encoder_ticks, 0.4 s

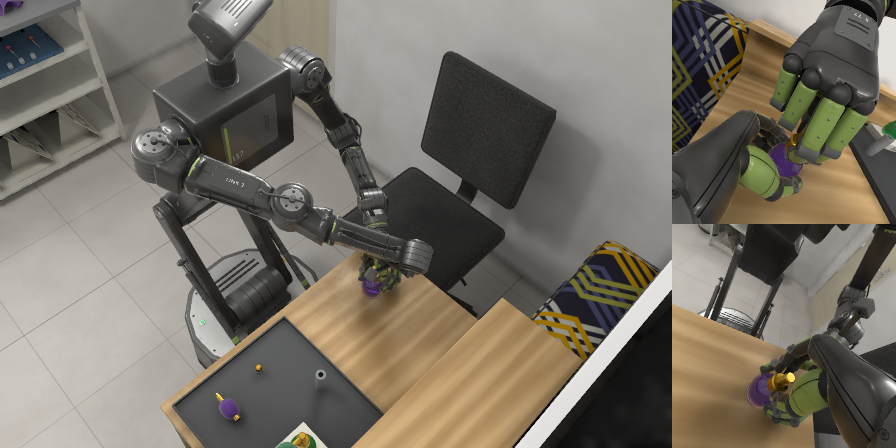R joints 77 -23 -80 7 101 -107 -131, 466 63 90, -3 -4 -100, -96 29 2, 24, tips 15 27 125, 24 66 125, 6 66 126, -10 40 66, -22 39 59. L joints 1 27 -27 108 30 -29 67, 466 66 44, 22 -85 -48, -97 -26 1, 48, tips 15 -14 125, 21 -75 125, 4 -78 125, -13 -77 122, -28 -74 109. Torso joints 445. Base. Camera 945 -609 1332, -42 45 -79, 72 70 2
2922,1784,1134,2124,3192,826,563,24,15,27,125,24,66,125,6,66,126,-10,40,66,-22,39,59,2063,2359,1741,3278,2385,1722,2807,48,15,-14,125,21,-75,125,4,-78,125,-13,-77,122,-28,-74,109,445,0,0,2048

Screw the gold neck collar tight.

2904,1862,1158,2275,3200,856,677,7,16,40,121,23,60,124,6,59,123,-10,40,60,-20,40,54,2063,2358,1741,3278,2384,1721,2807,33,14,-36,121,21,-66,123,5,-69,123,-13,-73,121,-28,-74,109,444,0,0,2048
